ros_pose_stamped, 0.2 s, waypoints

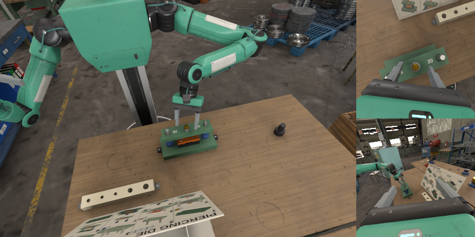R 500 -273 418, 37 91 -16, 93 -38 2, 110. L 503 222 140, 32 -18 -93, -49 -87 -1, 68. Base. Camera 963 132 697, -67 9 -74, 21 97 -8
right_pose: {position: {x: 0.4999, y: -0.2726, z: 0.4182}, orientation: {x: -0.629, y: -0.431, z: -0.541, w: 0.355}}
right_gripper: {position: 0.1100}
left_pose: {position: {x: 0.5028, y: 0.2223, z: 0.1403}, orientation: {x: 0.950, y: -0.250, z: 0.181, w: 0.045}}
left_gripper: {position: 0.0679}
base: {forward: 0.0000, left: 0.0000, turn_left: 0.000}

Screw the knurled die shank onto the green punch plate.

right_pose: {position: {x: 0.5000, y: -0.2724, z: 0.4182}, orientation: {x: -0.629, y: -0.431, z: -0.541, w: 0.355}}
left_pose: {position: {x: 0.5028, y: 0.2223, z: 0.1418}, orientation: {x: 0.950, y: -0.250, z: 0.181, w: 0.045}}
base: {forward: 0.0000, left: -0.0001, turn_left: 0.000}
